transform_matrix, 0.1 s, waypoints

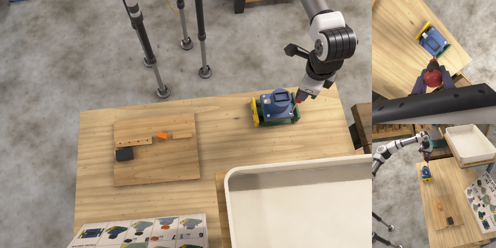R 868 146 237, 1 1 -100, -59 81 0, 31. Base. Camera 1072 -254 995, -34 6 -94, 43 90 -9
matrix: -0.805 -0.593 0.010 0.868 -0.593 0.805 0.013 0.146 -0.016 0.005 -1.000 0.237; gripper: 0.031
base: 0.000 0.000 0.000

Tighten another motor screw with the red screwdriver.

matrix: -0.204 -0.979 0.006 0.866 -0.979 0.204 0.013 0.147 -0.014 -0.003 -1.000 0.237; gripper: 0.022
